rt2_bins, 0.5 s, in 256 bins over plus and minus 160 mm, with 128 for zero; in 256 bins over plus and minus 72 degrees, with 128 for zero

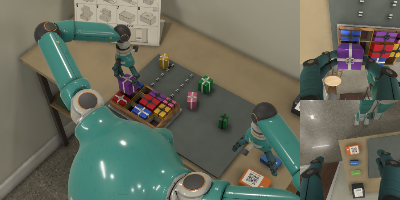R 300 -251 279, 0 0 -100, 0 100 0, 126, tips 0 -75 146, 12 74 147, -12 74 147. L 352 422 129, -9 -9 -99, 9 -99 8, 54, tips 0 36 145, 12 -35 146, -12 -35 146. Base. Camera -485 -653 1620, 42 48 -77, 70 -72 -6

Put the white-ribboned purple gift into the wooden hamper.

0 128 128 128 128 128 128 0 128 128 128 128 128 128 128 128 128 127 128 125 128 128 128 176 128 128 128 128 128 128 128 128 128 128 128 128
